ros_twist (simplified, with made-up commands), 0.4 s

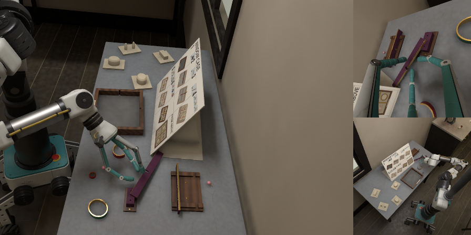R 336 -585 861, 48 -56 -67, -54 41 -73, 36, tips 0 -24 199, 21 12 200, -21 12 199. Base. Camera 124 -1174 1707, 36 64 -68, 92 -38 12

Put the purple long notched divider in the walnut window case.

twist: {linear: {x: 0.027, y: -0.025, z: -0.029}, angular: {x: -0.03, y: -0.07, z: 0.00}}
gripper: {position: 0.036}
thumb: {thumb_x: 0.000, thumb_y: 0.000, thumb_z: 0.000}
index: {index_x: 0.000, index_y: 0.000, index_z: 0.000}
middle: {middle_x: 0.000, middle_y: 0.000, middle_z: 0.000}
cmd_vel: {linear: {x: 0.000, y: 0.000}, angular: {z: 0.000}}
